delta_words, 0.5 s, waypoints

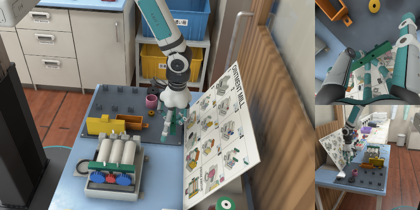R 83 713 735, 0 100 0, 100 0 -5, 18, tips 0 -18 147, 104 -33 137, 9 14 146, -9 14 146, -102 -33 138. Base. Camera 776, 2 66 75, 100 -4 0

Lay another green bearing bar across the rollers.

R left 67 up 74 near 43 cw 34 close 14t500508496i490502506m499494498r501494498l503501502
